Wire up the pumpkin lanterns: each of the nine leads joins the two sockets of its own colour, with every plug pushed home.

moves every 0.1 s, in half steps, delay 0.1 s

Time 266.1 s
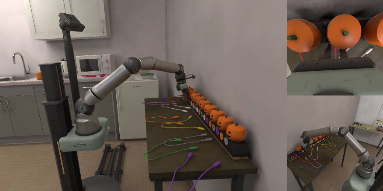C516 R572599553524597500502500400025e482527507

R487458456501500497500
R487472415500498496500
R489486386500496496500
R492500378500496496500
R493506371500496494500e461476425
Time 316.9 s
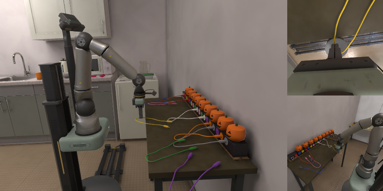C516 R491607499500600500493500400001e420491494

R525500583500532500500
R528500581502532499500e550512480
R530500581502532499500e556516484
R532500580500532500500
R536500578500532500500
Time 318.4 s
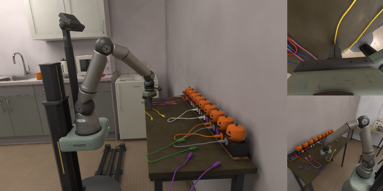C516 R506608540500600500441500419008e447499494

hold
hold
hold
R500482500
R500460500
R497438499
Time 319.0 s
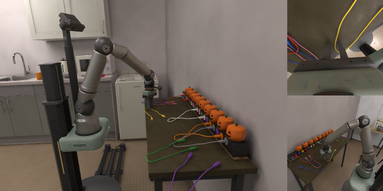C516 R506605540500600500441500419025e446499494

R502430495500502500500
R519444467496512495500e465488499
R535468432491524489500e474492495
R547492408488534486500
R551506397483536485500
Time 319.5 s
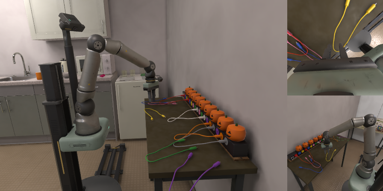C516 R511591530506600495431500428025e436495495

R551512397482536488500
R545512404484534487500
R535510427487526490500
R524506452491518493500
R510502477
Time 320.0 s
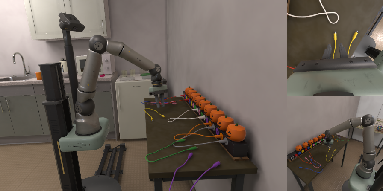C516 R523594506512597479413500451025e439496493

R501502493497502499500
R500500500
hold
R500502500
R501516497
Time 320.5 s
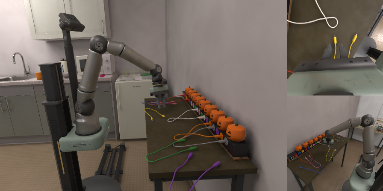C516 R524594504513597477412500453025e440497493

R504532494
R507546491
R508550488e532516483
R504544490
R503530492
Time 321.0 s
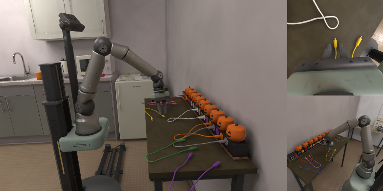C516 R525605502512597477412500453025e445499490

R501514497500500500500
hold
R500500500
hold
R500500500500500500475
hold
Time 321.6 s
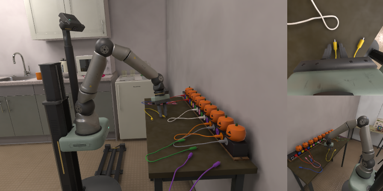C516 R526608501512597477412500453025e448500489

hold
hold
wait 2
R498480505
R496458512
R498438522500496500500
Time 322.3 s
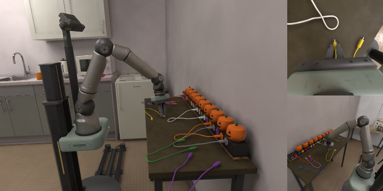C516 R525606502512597477412500453010e447500490

R505430535501490502500
R527448560501474502500
R547476585500458500500
R560496596500448500500e560530499
R564500599500446500500e569536500
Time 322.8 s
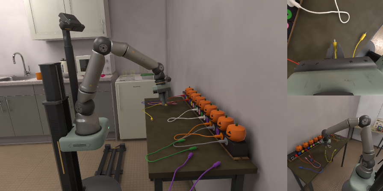C516 R531592515516597480422500437010e446499493

R565502597501448502500e571540506
R564502599502448499500e570544513
R563502598502446499500
R563502598502446499500
R563502598500448500500
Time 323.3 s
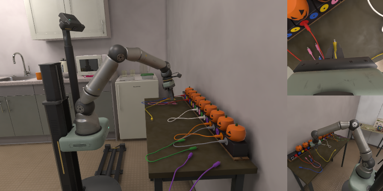C516 R548593542522597491463500407010e465511495

R561506592500450500500
R556522570500464500500
R551534540502478499500
R544530519502490499500
R536516505
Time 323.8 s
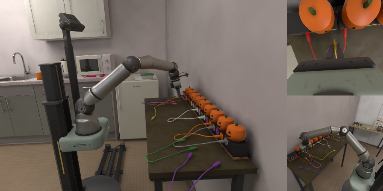C516 R564597563523597500501500400010e482527505

R520506501
R506502498
Re504504494
hold
R500500500
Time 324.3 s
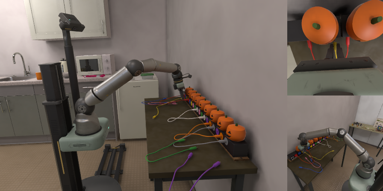C516 R569599564524597500502500400010e485532507

hold
hold
R508498499
R515498500
R519500499499500498500
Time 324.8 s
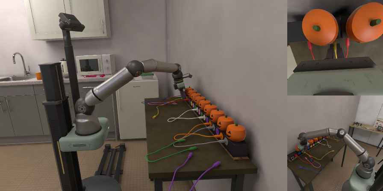C516 R570599564524597500501500400010e485532507

R523500497500498496500
R531502496501500493500
R539502495501500491500
R539502495
hold
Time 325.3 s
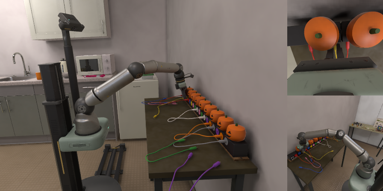C516 R572599564523597500502500400010e487535509

hold
R514500498501502493500
R502500499501502497500
R500500500
hold
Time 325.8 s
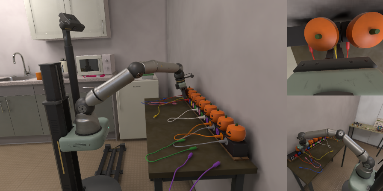C516 R572599564523597500502500400010e487535509

R499500498
hold
R499500498500500500515
hold
hold
hold
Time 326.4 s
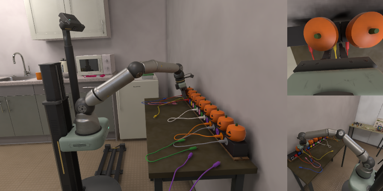C516 R572599563524597501502500400025e487534509

hold
hold
R494478502
R486460497500502500500
R470456480500518500500
R457464457500538500500
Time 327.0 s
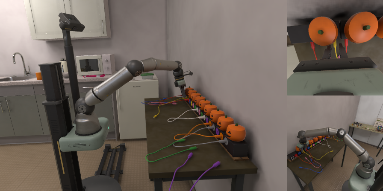C516 R570593563524597500499500400025e485532509

R448474446500550500500e456444470
R446486442500554500500e456450472
R446494442498554501500e454452477
R445494443498554501500e453454485
R446494440500554500500e452458487
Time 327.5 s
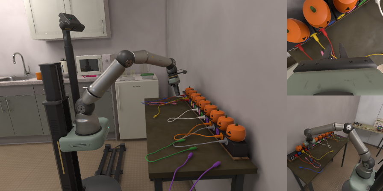C516 R556588548522597489453500412025e473517502

R445492443500554500500e452462487
R445492443498554501500
R445494443498554501500
R444494441500556500500
R443492443500554500500
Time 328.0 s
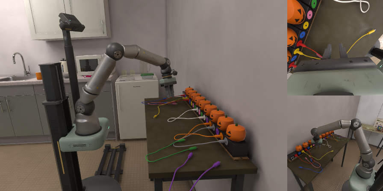C516 R541586532514597479416500446025e460506499

R445492443498554501500
R445494444498554501500
R443494445500554500500
R443492445500554500500
R446492446498552501500
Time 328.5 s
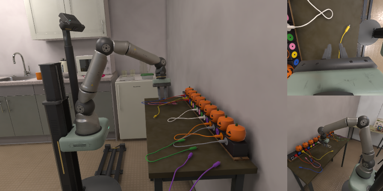C516 R525585516502597475400501496025e446499498

R450494451499548503500
R461496462501538502500e475490491
R474496474500526500500
R486500486498514501500
hold
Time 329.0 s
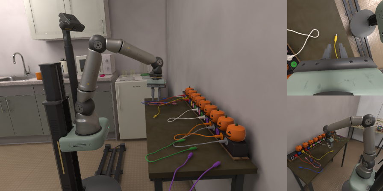C516 R514583506492597475405500531025e438495497

hold
hold
R499518498
R499540496
R500560496502502499500
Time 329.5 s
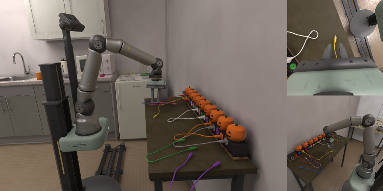C516 R514586505492596475405500532025e438495497

R500570494
R497570488
R495564487
R495552487
R496538491
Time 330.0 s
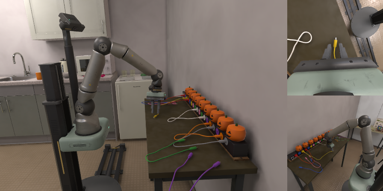C516 R513604503491597476406500533025e445498495

R499518496
hold
hold
R500500500500500500475
hold
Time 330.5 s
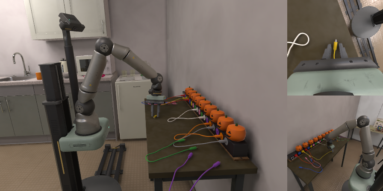C516 R513608502492597476406500533019e447499494

hold
hold
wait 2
R501478504
R504454511500498500500
R515436520500490500500
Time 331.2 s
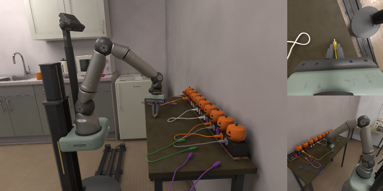C516 R513604502492597476405500533010e446499495

R526432528500478500500e490494502
R538450530500462500500
R545476527500450500500
R550494527500446500500
R549500525500444500500
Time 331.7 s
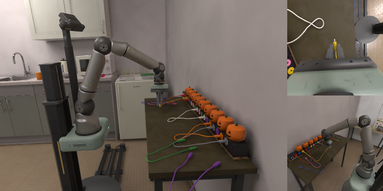C516 R522592510500597474400500501010e445498496

R549502525500444500500
R549502525502444499500
R550500527502444499500
R549500525500446500500e528518484
R547502526500446500500
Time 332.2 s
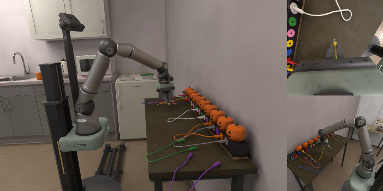C516 R536592517512597478414500450010e452502494

R547500526502444499500
R548500528502444499500
R548502528500444500500
R548500528500444500500
R546500529500444500500e535530479
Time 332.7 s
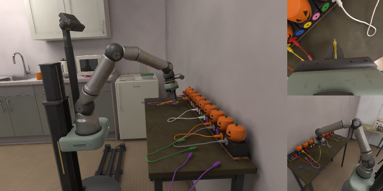C516 R549592525521597488451500413010e460507491

R547502526500444500500
R547506526500448500500
R550518523502456499500
R553532520502464499500
R548530511500480500500
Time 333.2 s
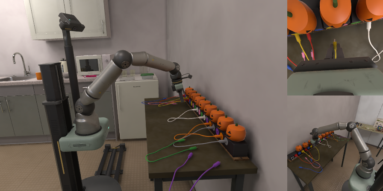C516 R563595531524597499496500400010e471517487

R536518505499494498500
R522508500
hold
hold
hold
R506500500500500511500
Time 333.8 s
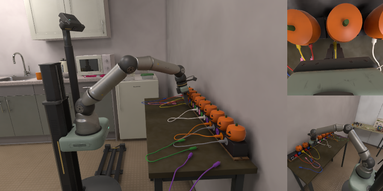C516 R569599532525597501502500400010e478524488

R513502499499500520500
R519504499
R521502498
R532504498500500494500
R542506496500502489500
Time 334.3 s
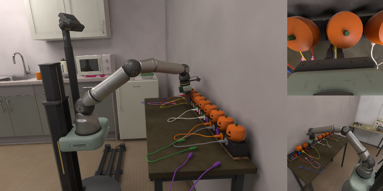C516 R571598532514599500502500400010e483530491

R538508498
hold
R533508497502500488500
R504504500500500500500
hold
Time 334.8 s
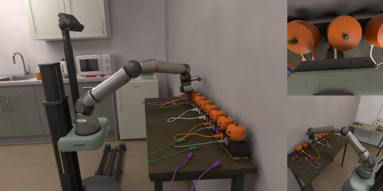C516 R572598532514599500502499400010e484532492

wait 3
R504504499
R502504499
R500502500
R506504498501500497500
R523508497501500493500
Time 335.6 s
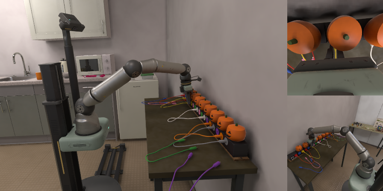C516 R572598532514599500502499400010e484531492

R533510495500500489500
R535510497
hold
R504506500500500500500
hold
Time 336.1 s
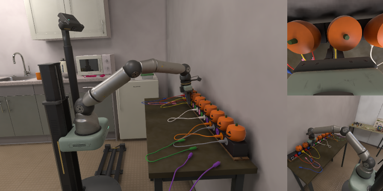C516 R572598532514599499502499400010e484531492

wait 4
R504504499
R502502499
hold
R500502500
R500502500502500499500
hold
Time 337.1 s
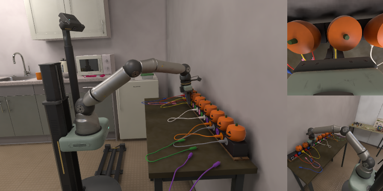C516 R572598532514599499502499400010e483530492

hold
R506506498501500497500
R512508497500500496500
R525510497500500494500
R535510497500502494500
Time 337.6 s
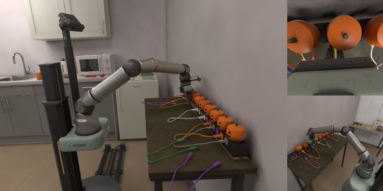C516 R572598532516599501502500400010e483530491

R537510496
R504506500500500500500
hold
hold
hold
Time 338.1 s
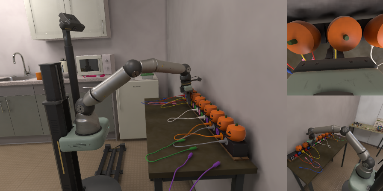C516 R572598532515599500502500400010e483530492

hold
hold
R504504500
R502502499
R500500500
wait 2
R497500499
hold
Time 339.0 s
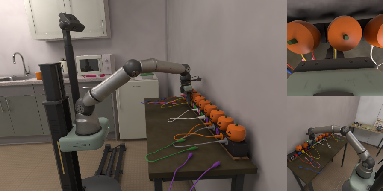C516 R572598532515599500502500400010e483530492

hold
R504504499499500498500
R510506498500500496500
R523508497500500496500
R533508495500502494500
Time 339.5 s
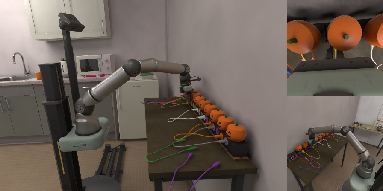C516 R572598532516599500502500400010e483530492

R535508497
hold
hold
R516504498501500493500
R502502499501500497500
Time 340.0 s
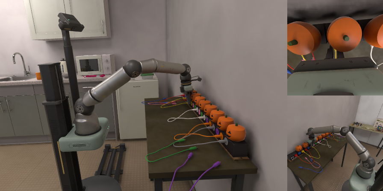C516 R573598532515599500501500400010e484531493

R497500499500500500500
hold
hold
R497500499500500500515
hold
hold
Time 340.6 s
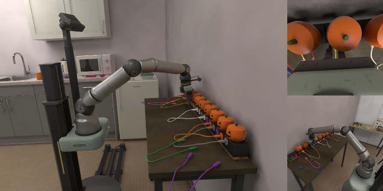C516 R572599532516599500502500400025e483529492

hold
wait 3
R498478501
R487458505501500502500
R454460529500496504500
R420478554500494504500e463456500
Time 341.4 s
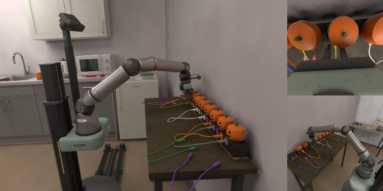C516 R571594533515599501502500400025e482528492

R401490570500492506500e460454501
R394500573499490509500e461456509
R391506578499490509500e464460517
R391506578499490509500e465466521
R392506576499490509500e468472523
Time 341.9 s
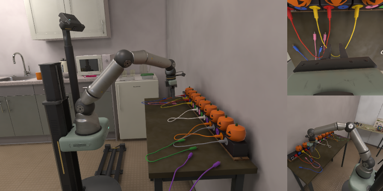C516 R545591551509600501509500400025e471515494

R393506576499492509500e471476525
R394504575499492509500e476478527
R401504570499492509500e481484527
R423504555500492506500e487490522
R450502535500496504500e493494516
